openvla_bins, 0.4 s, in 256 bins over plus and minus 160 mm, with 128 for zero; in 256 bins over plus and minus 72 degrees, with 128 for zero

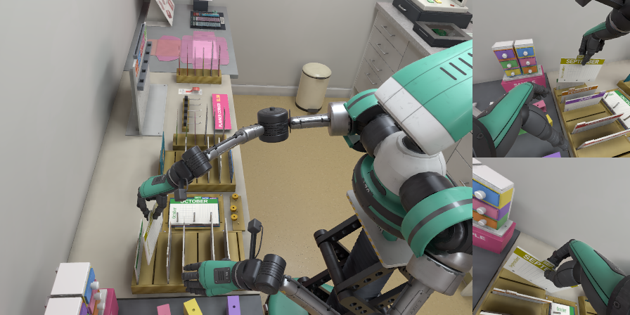R -230 157 1024, -15 80 59, -99 -17 -2, 0, tips 15 39 124, 24 52 126, 7 53 125, -9 41 57, -21 41 52. L -65 279 940, -17 26 95, 98 -4 18, 96, tips 15 12 123, 21 -106 124, 4 -106 125, -13 -107 122, -28 -104 102. Base. Camera 1001, 9 -75 -65

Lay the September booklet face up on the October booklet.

148 93 155 114 155 132 0 128 128 128 128 128 128 128 128 128 127 130 127 128 128 128 128 128 128 128 128 128 255 128 128 128 128 128 128 128 128 128 128 128 128 128 128 128 128 128 128
